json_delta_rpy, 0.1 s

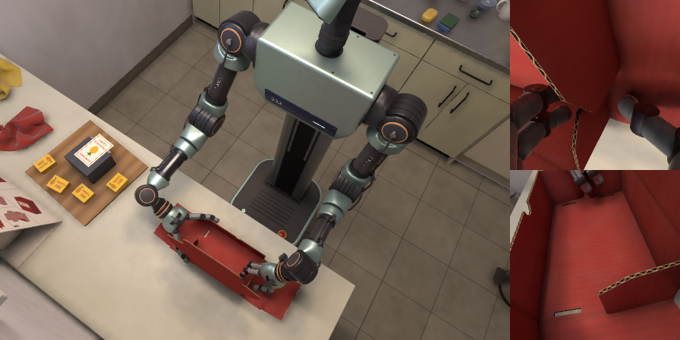R 504 -92 52, 1 88 -47, 99 -8 -13, 126, tips 0 -83 140, 12 77 144, -12 79 143. L 521 122 38, 33 -44 -84, 16 90 -41, 40, tips 0 29 146, 12 -28 147, -12 -28 146. Base. Camera 715 147 1244, -40 -17 -90, -53 84 8

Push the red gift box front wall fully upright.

{"left": {"position": {"x": -3.9, "y": 2.4, "z": 9.6}, "rotation": {"roll": 0.0, "pitch": 0.4, "yaw": 0.2}}}
